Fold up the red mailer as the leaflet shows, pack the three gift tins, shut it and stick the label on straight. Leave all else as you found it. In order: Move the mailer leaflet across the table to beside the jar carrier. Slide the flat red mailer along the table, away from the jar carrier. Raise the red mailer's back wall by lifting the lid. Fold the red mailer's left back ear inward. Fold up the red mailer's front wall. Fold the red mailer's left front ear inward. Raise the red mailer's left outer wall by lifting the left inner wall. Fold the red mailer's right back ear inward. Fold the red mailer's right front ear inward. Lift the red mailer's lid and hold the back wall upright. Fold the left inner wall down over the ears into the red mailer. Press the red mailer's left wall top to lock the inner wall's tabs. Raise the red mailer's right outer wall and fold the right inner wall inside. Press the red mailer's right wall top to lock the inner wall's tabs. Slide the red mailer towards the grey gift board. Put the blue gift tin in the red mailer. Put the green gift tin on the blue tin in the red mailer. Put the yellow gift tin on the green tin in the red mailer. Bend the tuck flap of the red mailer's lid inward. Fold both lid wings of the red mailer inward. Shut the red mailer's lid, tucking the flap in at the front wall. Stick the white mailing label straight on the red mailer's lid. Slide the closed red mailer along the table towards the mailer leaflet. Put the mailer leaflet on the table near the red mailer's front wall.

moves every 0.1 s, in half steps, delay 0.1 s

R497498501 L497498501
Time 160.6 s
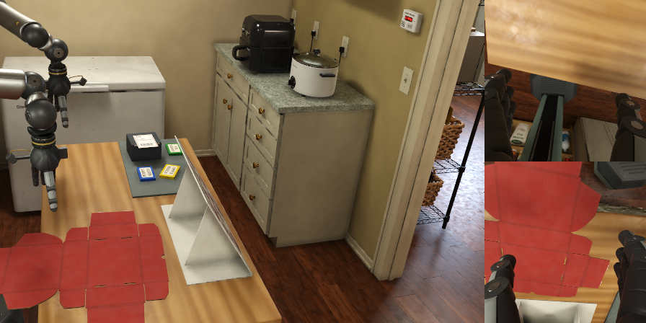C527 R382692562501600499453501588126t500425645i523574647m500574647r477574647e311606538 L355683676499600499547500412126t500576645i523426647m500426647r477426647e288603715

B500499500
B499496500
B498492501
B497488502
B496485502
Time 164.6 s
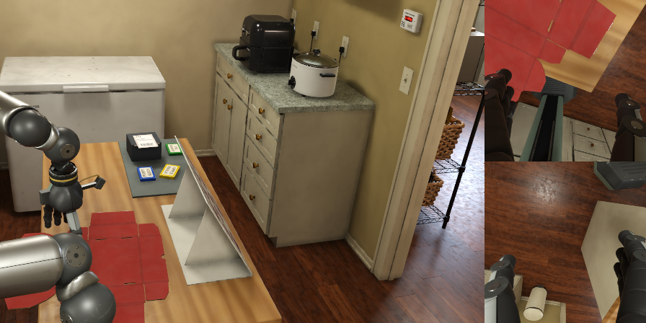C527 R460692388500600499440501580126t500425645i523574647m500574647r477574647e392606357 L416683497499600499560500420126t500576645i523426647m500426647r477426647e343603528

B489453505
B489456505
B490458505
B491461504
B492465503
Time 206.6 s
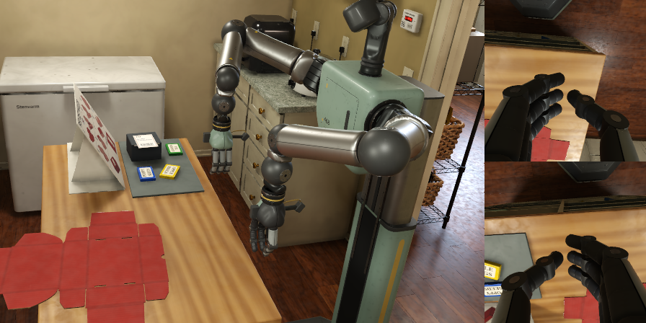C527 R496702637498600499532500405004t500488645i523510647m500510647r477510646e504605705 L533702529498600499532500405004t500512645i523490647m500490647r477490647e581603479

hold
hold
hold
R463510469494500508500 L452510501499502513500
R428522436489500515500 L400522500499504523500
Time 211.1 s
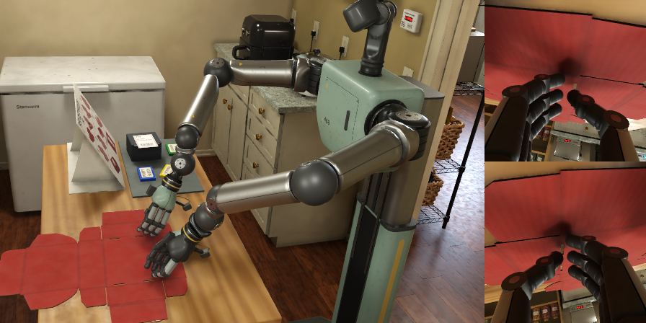C527 R446733588457584468538484409004t500488645i523509646m500510647r477510646e493630671 L463733538442581500521515403004t500512645i523491646m500490647r477490647e553632496

R565504526504498495500 L573508523503498488500e509494489
R559504524502498494500 L566508520503498488500i500497502
R557504520 L557508518502500490500
R547498518502498496500 L548500514501500492500
R520466515 L526468500
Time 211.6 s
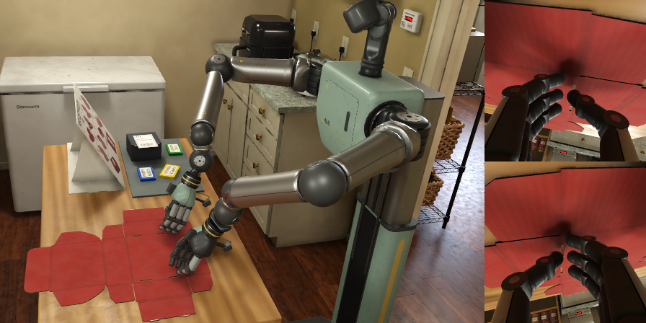C527 R462733594461586468539484409004t500488645i523510647m500510647r477510646e493629679 L478733543449586502524516404004t500512645i523490647m500490647r477490647e557631492

R490434513i500502500e502456516 L502436486
R486444507i500500499 L495444487i500501499
R497476503 Li500502499
Ri500499500 L502498501i500502499
hold
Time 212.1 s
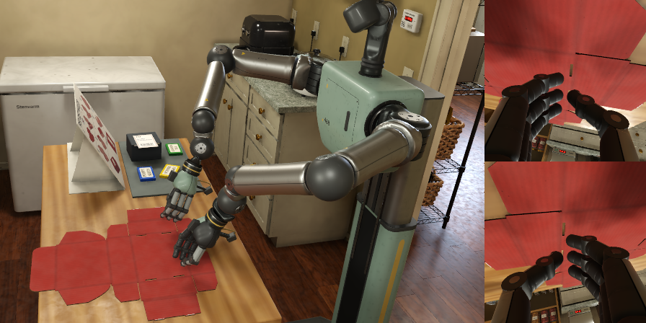C527 R461724596462587468540484410004t500488645i523510646m500510647r477510646e494622683 L480725541450587501524516404004t500512645i523489647m500490647r477490647e559625490

hold
hold
L504496500
R504496500
hold
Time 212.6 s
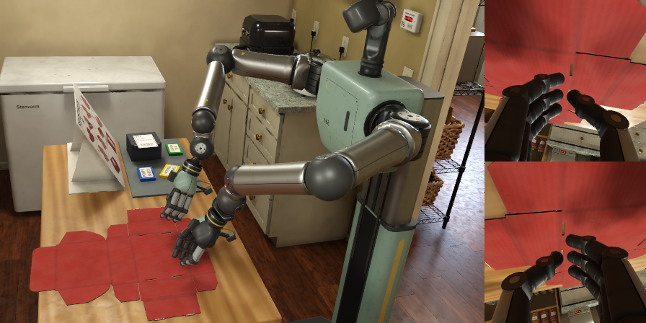C527 R461724596462587468540484410004t500488645i523510647m500510647r477510646e494622683 L480724541450587501524516404004t500512645i523490647m500490647r477490647e559625490

R502498501
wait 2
R466498509502502501500 L477498468499500497500
R427498518 L449498436e495496502
R408498521503504499500 L438496423498502499500e494494504
R410500522 L439498425498502499500
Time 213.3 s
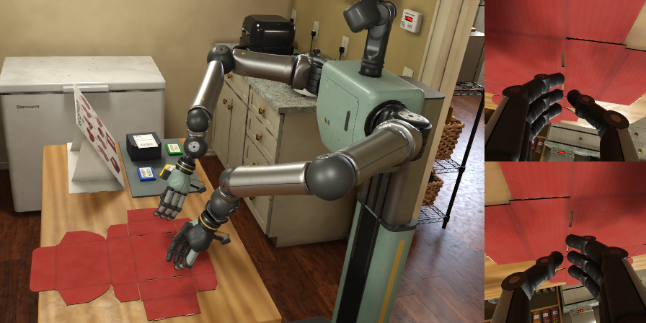C527 R453723598461587469539485409004t500488645i523510647m500510647r477510646e494622683 L474724534452587501525515404004t500512645i523490647m500490647r477490647e559624490

R412496521502502501500 L439498425498500499500
R412496523502502501500e495502472 L439496425498500499500
R412496521502502501500 L440496426498500499500
R418496519502502501500 L445496430498500499500
R451498513502502501500 L466498457498500499500
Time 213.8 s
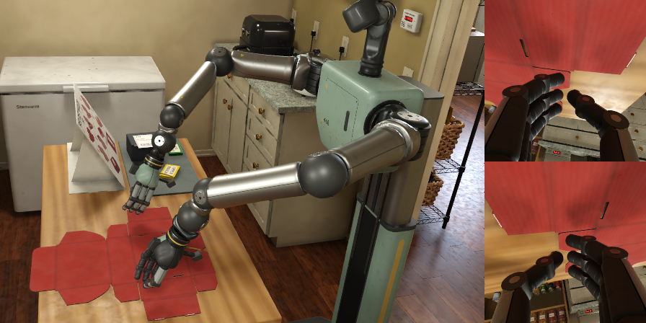C527 R428723603461588472537487408004t500488645i523510647m500510647r477510646e493623678 L457724514453588500524513404004t500512645i523490647m500490647r477490647e556625493

R485496504 L490498487
hold
hold
hold
hold
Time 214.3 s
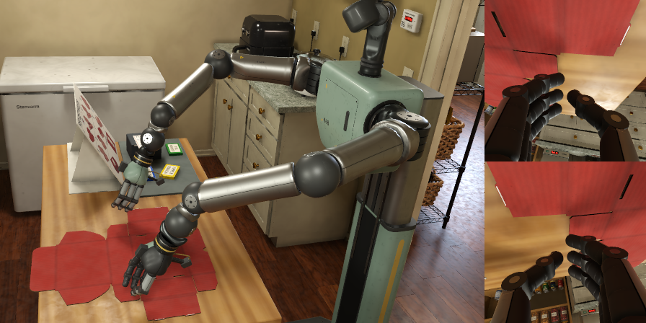C527 R422723605461588473536488408004t500488645i523510647m500510647r477510646e493624676 L452724508453588500524512404004t500512645i523490647m500490647r477490647e554627495

hold
R500500500 L501500503
hold
hold
hold
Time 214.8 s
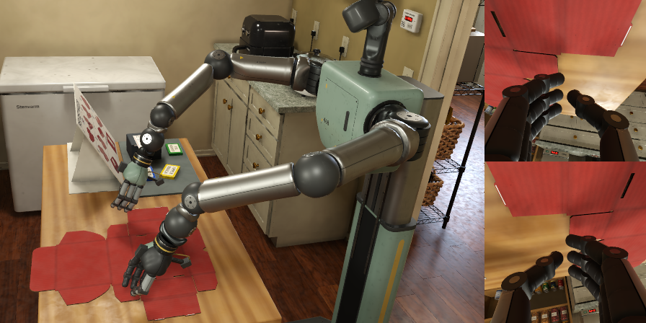C527 R421723605461588473536488407004t500488645i523510647m500510647r477510646e493624675 L452724508453588500524512404004t500512645i523490647m500490647r477490647e553627495

R494534498500502500500 L492532499
R488566497 L482562496
R490560498 L486558496500502500500
R497532501500500500500 L498530499
R520510509 L523510508500500500500e503504497
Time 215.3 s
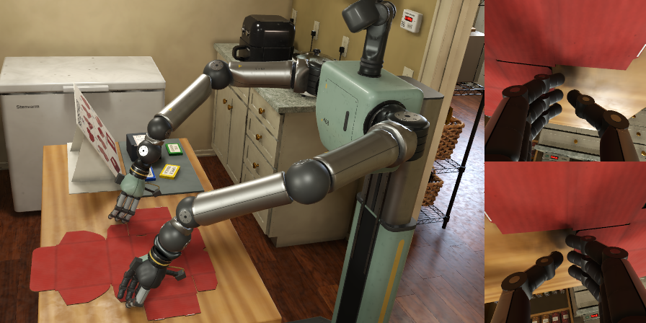C527 R419734604461588473535488407004t500488645i523509646m500510647r477510646e493631671 L448734508453588501523513404004t500512645i523491646m500490647r477490647e550634500

R539510517501500498500 L545510513501498498500e511492485
R550510520502498496500i500502501 L556510518500498496500i500498501e521494476
R556510522502498494500 L562510518e525498472
R561508524502498494500 L567508521501500494500i500497502e531494470
R566508524504498495500i500503502e504490532 L571508522i500496502e526494474
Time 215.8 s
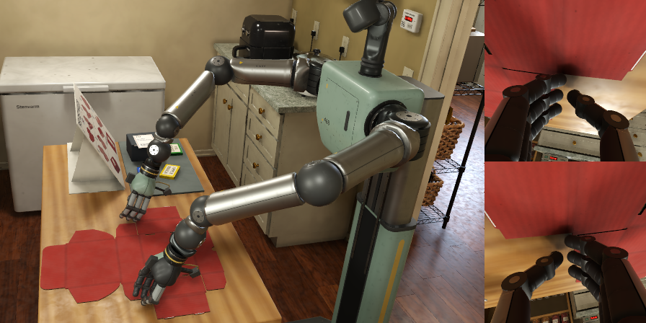C527 R429734608463589473535487407004t500488645i523509646m500510647r477510646e493630677 L460734512454589500524513404004t500512645i523492645m500490647r477490647e555631494

R569508526504498495500e505490528 L575508524501498494500e529494473
R571508527i500504502e507492534 L579508524i500495503e528496475
R573508527502498494500e508496536 L578508525502500494500e531496474
R575508528502498494500i500504502e509498534 L578508525502500494500i500495503e529500478
R575508528502498494500i500504503e509498534 L578508525501500494500e527496479
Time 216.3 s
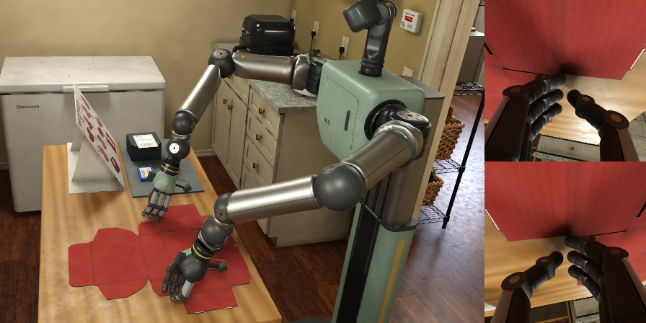C527 R446734613467591474536487408004t500488645i523509646m500510647r477510646e495626688 L478734518457590501526514404004t500512645i523491646m500490647r477490647e564628486

R573508527502498494500i500505503e509498530 L578510525501500494500i500495503
R571508527504500495500 L575510524501500494500
R569508526504500495500 L573508523i500494503
R566508524 L569510521500500496500i500494502
R562508523502498496500 L566510520501500494500e516500487
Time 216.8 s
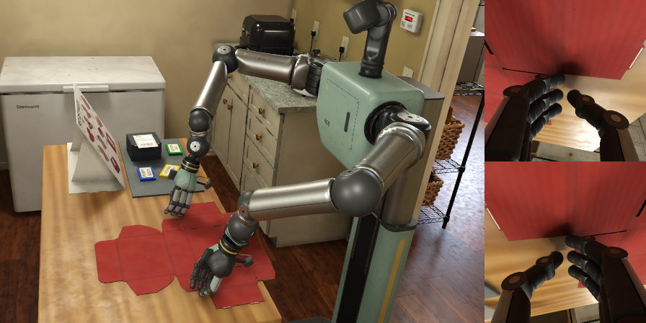C527 R463734619470592475536487408004t500488645i523509646m500510647r477510646e498625697 L496734524460592502527514405004t500512645i523491647m500490647r477490647e572628480

R556508522502498496500e510510522 L559510519e513498490
R548506519502500496500i500505502e510518522 L550506515500500496500e511498494
R525490513503500497500e505510518 L527492507
R509474504502498496500e502494510 L503474497503498497500
R529466493491496490500i500501500e510488522 L482466486522484499500i500499501
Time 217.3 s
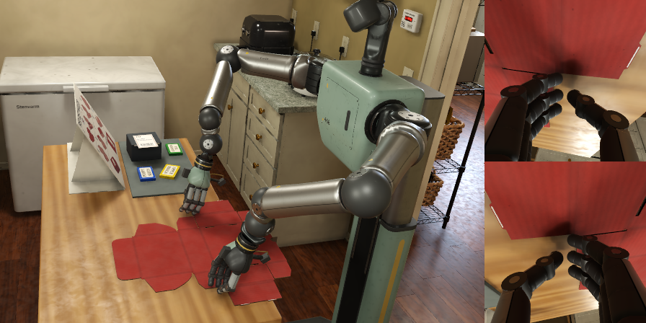C527 R473733623473593476536487408004t500488645i523513648m500510647r477510646e501627704 L506733527464593503528514405004t500512645i523486648m500490647r477490647e576627478

R570468489481494479500i500497499e521494542 L475468476543470497500i500503499
R589472486477494473500e526502546 L478474475551464494500i500504499
R591474485477492473500i500497499e525504543 L475474476553462493500
R590478484476494474500 L471478481553464493500i500502499
R591488485476496474500 L473488482554464491500
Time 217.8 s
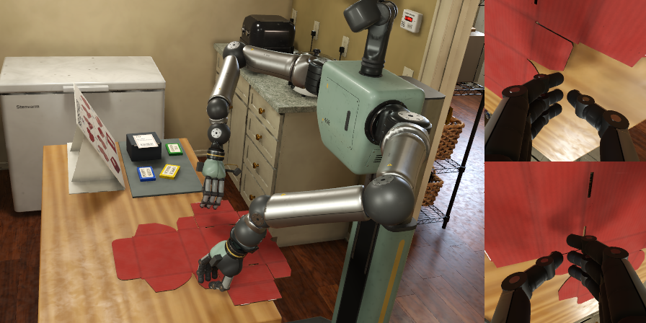C527 R493725619494591458536463414004t500488645i523511647m500510647r477510646e506625714 L499726522464588530554546430004t500512645i523489647m500490647r477490647e586627473

R593496486478500475500 L472492484558466488500
R595506487479504478500 L475496487558468488500
R595510487480508480500 L478500490558470488500
R595512487479510482500e524530526 L477504492558472486500
R595514487479510482500e523532523 L476506494558474486500
